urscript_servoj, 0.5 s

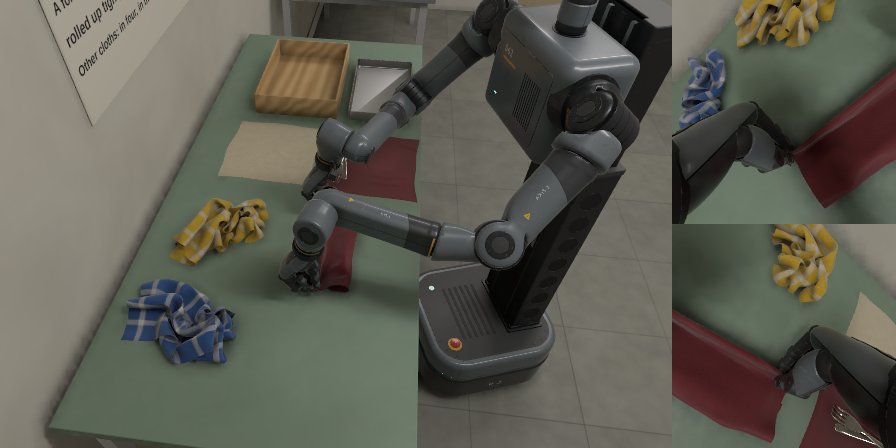R joints 34 17 -42 91 24 -98 72, 549 -42 30, -39 17 -91, 84 -34 -42, 0, tips 17 39 123, 24 52 125, 6 51 125, -13 42 58. L joints 42 29 -36 74 44 -82 11, 634 188 29, -38 15 -91, -85 34 41, 0, tips 16 -38 124, 24 -52 125, 6 -48 123, -13 -42 59. Torso joints 667. Base. Camera 729 864 963, -15 -66 -73, -98 21 1
servoj([0.5900, 0.2955, -0.7325, 1.5864, 0.4255, -1.7155, 1.2573]) # right
rq_move(255) # right
set_thumb([0.017, 0.039, 0.123]) # right
set_index([0.024, 0.052, 0.125]) # right
set_middle([0.006, 0.051, 0.125]) # right
set_ring([-0.013, 0.042, 0.058]) # right
servoj([0.7308, 0.5131, -0.6202, 1.2931, 0.7752, -1.4338, 0.1899]) # left
rq_move(255) # left
set_thumb([0.016, -0.038, 0.124]) # left
set_index([0.024, -0.052, 0.125]) # left
set_middle([0.006, -0.048, 0.123]) # left
set_ring([-0.013, -0.042, 0.059]) # left
set_torso([0.667])
set_base([0.000, 0.000, 0.0000])

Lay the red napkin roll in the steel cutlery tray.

servoj([0.5886, 0.2968, -0.7325, 1.5874, 0.4251, -1.7160, 1.2564]) # right
rq_move(206) # right
set_thumb([0.017, 0.029, 0.124]) # right
set_index([0.025, 0.065, 0.125]) # right
set_middle([0.006, 0.065, 0.125]) # right
set_ring([-0.013, 0.040, 0.066]) # right
servoj([0.7299, 0.5142, -0.6200, 1.2932, 0.7746, -1.4337, 0.1884]) # left
rq_move(207) # left
set_thumb([0.017, -0.030, 0.123]) # left
set_index([0.025, -0.065, 0.125]) # left
set_middle([0.006, -0.064, 0.125]) # left
set_ring([-0.013, -0.040, 0.066]) # left
set_base([0.000, 0.000, 0.0003])
